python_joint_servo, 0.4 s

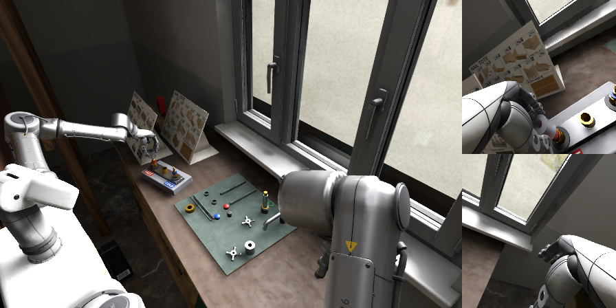R joints 86 109 -46 102 -89 98 -137, 454 -480 1224, 0 1 -100, 88 -48 0, 104, tips 9 -10 133, 25 112 135, 7 113 135, -11 113 131. L joints 91 104 -109 113 69 -38 51, 582 563 928, -1 0 -100, -99 -17 1, 30, tips 15 -26 134, 26 -72 135, 6 -73 135, -11 -47 60. Torso joints 621. Base. Camera 101 -566 1690, 55 61 -57, 71 -70 -5
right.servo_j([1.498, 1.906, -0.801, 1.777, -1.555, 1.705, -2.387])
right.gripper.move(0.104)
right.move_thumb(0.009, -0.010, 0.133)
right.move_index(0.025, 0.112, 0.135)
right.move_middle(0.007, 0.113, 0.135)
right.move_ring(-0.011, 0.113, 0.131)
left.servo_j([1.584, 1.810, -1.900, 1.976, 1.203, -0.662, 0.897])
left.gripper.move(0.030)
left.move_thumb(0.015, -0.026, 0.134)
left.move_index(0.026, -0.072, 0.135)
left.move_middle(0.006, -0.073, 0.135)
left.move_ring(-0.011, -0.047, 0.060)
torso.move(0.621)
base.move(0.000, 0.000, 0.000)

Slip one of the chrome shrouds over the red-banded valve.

right.servo_j([1.498, 1.906, -0.801, 1.778, -1.554, 1.704, -2.387])
left.servo_j([1.600, 1.784, -2.008, 1.965, 1.117, -0.580, 0.978])
left.gripper.move(0.015)
left.move_thumb(0.013, -0.037, 0.131)
left.move_index(0.025, -0.066, 0.134)
left.move_middle(0.007, -0.069, 0.133)
left.move_ring(-0.011, -0.046, 0.060)
